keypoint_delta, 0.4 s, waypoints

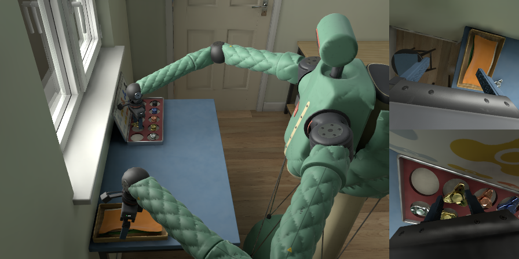R -282 1168 1497, 0 100 0, -55 0 83, 51. L -217 1005 739, -26 97 -1, -5 0 100, 110. Base. Camera 1217, 1 63 78, 100 -2 0

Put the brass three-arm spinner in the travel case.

R499510499497500510507500494 L500500500 B500500500
